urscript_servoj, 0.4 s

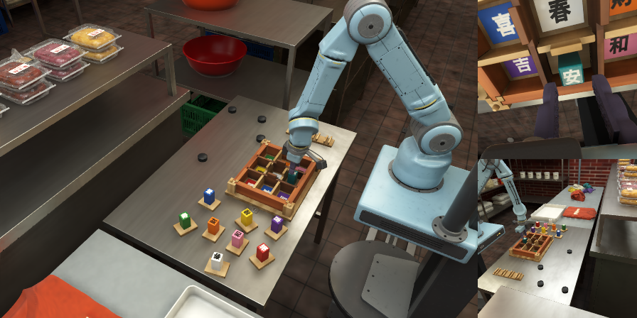R joints -25 36 0 132 -11 12 30, 410 157 100, 5 0 -100, -1 -100 0, 34. Torso joints 502. Camera 142 1046 938, 35 -67 -66, -88 -48 3
servoj([-0.4301, 0.6244, 0.0027, 2.3013, -0.1860, 0.2019, 0.5251])
rq_move(135)
set_torso([0.502])

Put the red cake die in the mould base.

servoj([-0.5853, 0.5743, 0.0117, 2.2183, -0.1846, 0.3732, 0.6835])
set_torso([0.503])
